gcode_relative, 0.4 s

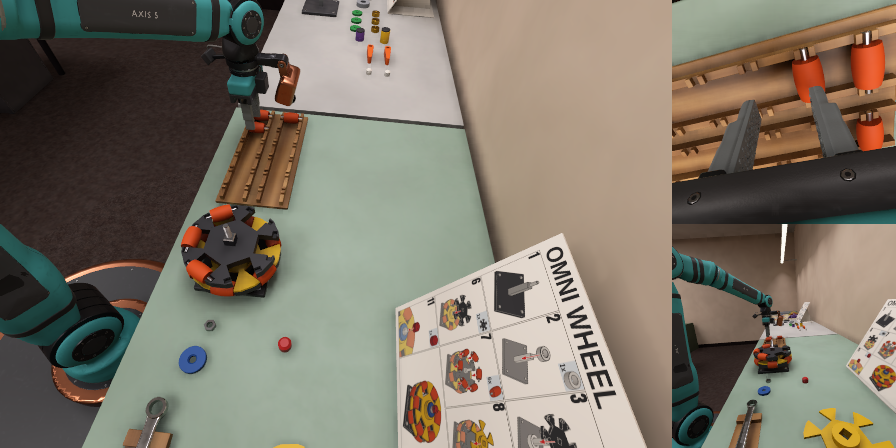R 402 438 70, 0 -1 -100, 10 99 -1, 42. Camera 590 -260 581, 3 60 -80, 100 2 5

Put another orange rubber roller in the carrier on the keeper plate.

G91 G1 X0.5 Y9.7 Z-2.7 A-0.1 B0.3 C0.3 S41.5
